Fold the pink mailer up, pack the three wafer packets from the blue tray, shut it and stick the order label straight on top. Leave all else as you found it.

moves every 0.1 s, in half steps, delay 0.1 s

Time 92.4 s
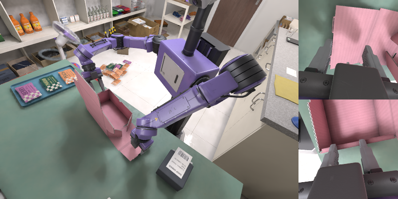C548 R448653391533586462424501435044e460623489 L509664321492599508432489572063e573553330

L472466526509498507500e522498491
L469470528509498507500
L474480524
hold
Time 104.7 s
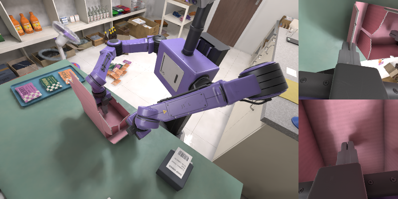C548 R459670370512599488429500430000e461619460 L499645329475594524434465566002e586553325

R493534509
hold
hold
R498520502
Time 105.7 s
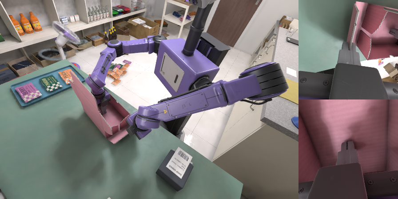C548 R457674372509599490429500429000e461621461 L499645329475594524434466566007e585553325

L405462588472500471540
L405464602474508474540
L412468607475518478518
L429478604480530483500
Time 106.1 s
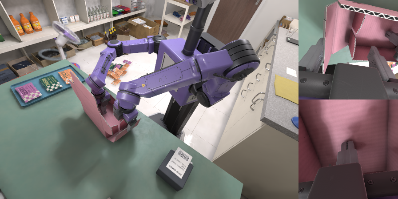C548 R457674372509599490429500429000e461621460 L487639340489599510429486569087e567548341

L444486596484540487500
L466496576491546493500e459516526
L481502558495552495500e475512504
L491508541498554498500
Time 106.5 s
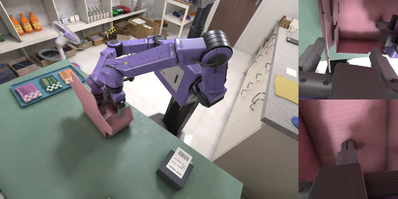C548 R457674372509599490429500429000e461621461 L478636356499600500445499583094e555550352

L497510532500554500500
L500512526502554500500
L503514521502554500500
L506514515500556500500
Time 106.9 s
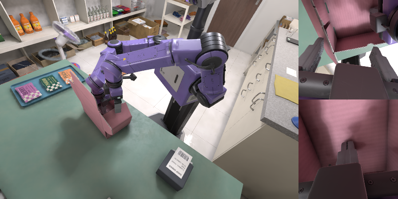C548 R457674372509599490429500429000e461621461 L478638362499600500471500596094e554551350

L506514511500556500500
L507514507500556498500
L508516503500554498500
L508516499500554498500
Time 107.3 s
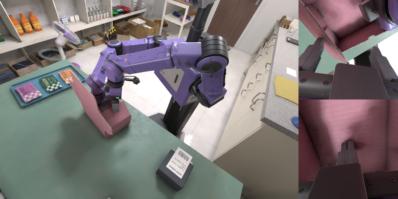C548 R457674372509599490429500429000e461621461 L479639364499600500496500600094e554552347

L509516497500554500500
L509516495500554500500
L509516491500554500500
L508516489500554498500e503520458
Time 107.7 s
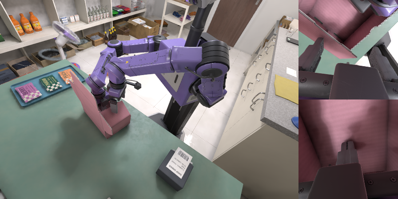C548 R457674372509599490429500429000e461621461 L481641363499600500528500596094e555554342

L508516487502556498500
L506518487502556498500
L506518487502554498500
L506518487500554500500
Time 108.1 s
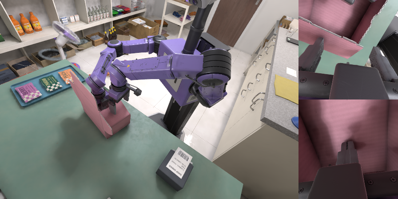C548 R457674372509599490429500429000e461621461 L483643362500600500555500584094e555557335

L506520485500554500500
L506520485500554500500
L504522485500554498500
L504522486500554498500
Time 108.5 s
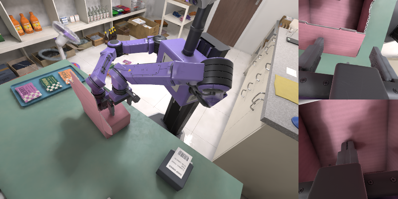C548 R457674372509599490429500429000e461621461 L484646360499600500574500567094e556559331

L504524486500556498500
L504526490500556498500e497530465
L505528495500556498500e495530467
L502530498500554500500e493530470
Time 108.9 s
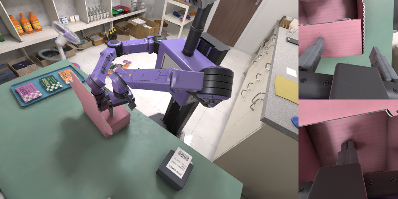C548 R457674372509599490429500429000e461621461 L485649358500600500590500543094e556563326

L502534500500554500500e490530474
L497548504500550500500e481534479
L495566505500542498500e472540485
L492580501501518496500e465540492
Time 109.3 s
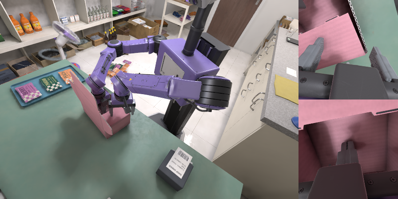C548 R457674372509599490429500429000e461621461 L486653358499600500599501516094e555567322

L491586494503494496500
L494586489505474493500
L498582488507466493500
L500564488505472493500
